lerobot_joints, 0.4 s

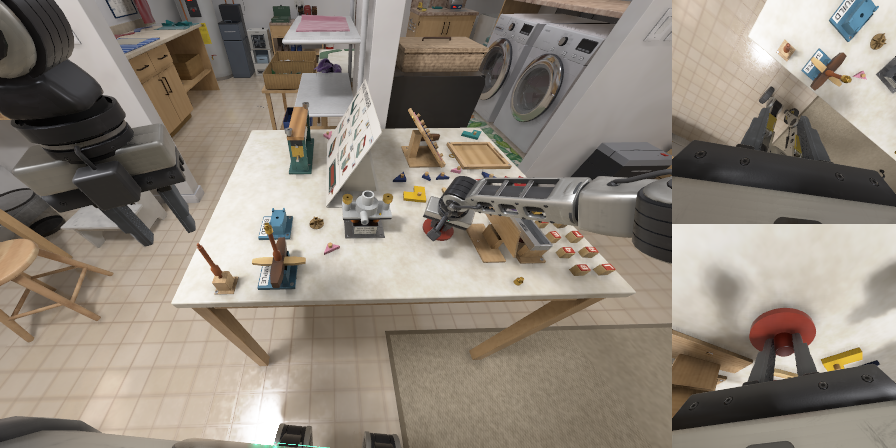R joints 80 31 -117 65 -113 47 -105, 601 -274 27, 39 -16 -91, 39 92 0, 25. L joints 103 69 -81 133 108 -102 -83, 302 243 313, 0 0 -100, 50 -86 0, 41. Torso joints 472. Base. Head 4 48. Camera 119 5 543, 67 5 -74, 7 -100 0
{"right_j1.pos": 79.8, "right_j2.pos": 31.3, "right_j3.pos": -116.6, "right_j4.pos": 65.4, "right_j5.pos": -113.5, "right_j6.pos": 47.2, "right_j7.pos": -104.6, "right_grip.pos": 23, "left_j1.pos": 103.0, "left_j2.pos": 68.9, "left_j3.pos": -81.2, "left_j4.pos": 133.0, "left_j5.pos": 108.0, "left_j6.pos": -101.8, "left_j7.pos": -83.4, "left_grip.pos": 37, "t1.pos": 471.6, "forward.pos": 0.0, "left.pos": 0.0, "turn_left.pos": 0.0, "pan.pos": 4.1, "tilt.pos": 48.0}

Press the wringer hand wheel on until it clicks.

{"right_j1.pos": 87.9, "right_j2.pos": 37.4, "right_j3.pos": -113.5, "right_j4.pos": 77.5, "right_j5.pos": -107.4, "right_j6.pos": 56.0, "right_j7.pos": -103.4, "right_grip.pos": 0, "left_j1.pos": 103.1, "left_j2.pos": 69.0, "left_j3.pos": -81.1, "left_j4.pos": 133.1, "left_j5.pos": 108.0, "left_j6.pos": -101.8, "left_j7.pos": -83.3, "left_grip.pos": 37, "t1.pos": 471.7, "forward.pos": -0.1, "left.pos": 0.0, "turn_left.pos": 0.0, "pan.pos": 4.1, "tilt.pos": 47.9}
